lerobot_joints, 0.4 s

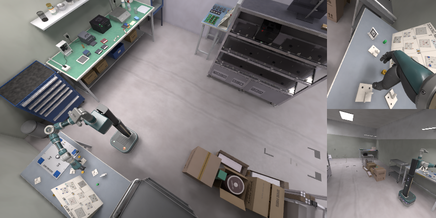R joints 89 35 -101 105 87 -43 -2, 498 42 954, 0 -1 -100, 32 95 -1, 76, tips 15 1 124, 24 93 125, 6 92 126, -10 41 66, -21 39 59. Torso joints 724. Base. Camera 88 843 2585, -36 -21 -91, -51 86 1
{"j1.pos": 88.6, "j2.pos": 35.3, "j3.pos": -100.8, "j4.pos": 104.6, "j5.pos": 87.1, "j6.pos": -42.5, "j7.pos": -2.2, "grip.pos": 79, "thumb_x.pos": 15.1, "thumb_y.pos": 1.2, "thumb_z.pos": 124.3, "index_x.pos": 23.7, "index_y.pos": 92.6, "index_z.pos": 125.3, "middle_x.pos": 6.4, "middle_y.pos": 92.3, "middle_z.pos": 125.7, "ring_x.pos": -9.8, "ring_y.pos": 40.5, "ring_z.pos": 65.6, "little_x.pos": -21.5, "little_y.pos": 39.4, "little_z.pos": 59.2, "t1.pos": 724.0, "forward.pos": 0.0, "left.pos": 0.0, "turn_left.pos": 0.0}

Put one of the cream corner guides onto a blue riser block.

{"j1.pos": 88.2, "j2.pos": 17.6, "j3.pos": -100.7, "j4.pos": 95.3, "j5.pos": 77.5, "j6.pos": -43.1, "j7.pos": 15.7, "grip.pos": 80, "thumb_x.pos": 15.2, "thumb_y.pos": 2.0, "thumb_z.pos": 124.3, "index_x.pos": 23.9, "index_y.pos": 92.9, "index_z.pos": 125.3, "middle_x.pos": 6.3, "middle_y.pos": 92.2, "middle_z.pos": 125.7, "ring_x.pos": -9.8, "ring_y.pos": 40.6, "ring_z.pos": 65.6, "little_x.pos": -21.3, "little_y.pos": 39.5, "little_z.pos": 59.3, "t1.pos": 723.5, "forward.pos": 0.2, "left.pos": 0.1, "turn_left.pos": 0.0}
